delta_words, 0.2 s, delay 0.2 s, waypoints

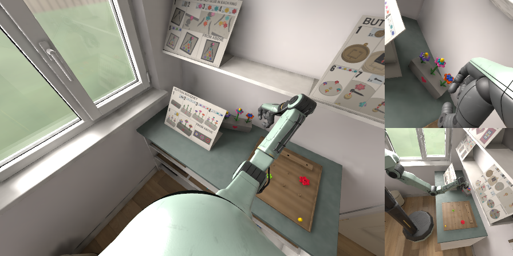R 393 590 538, 0 100 0, -6 0 100, 12, tips 22 34 129, 23 78 131, 8 52 89, -13 48 79. Base. Camera 1657, 0 77 64, 100 0 0

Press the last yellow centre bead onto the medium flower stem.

R right 11 down 16 near 31 tipaway 0 open 1t500500500i500500500m500500500r500500500 B500500500
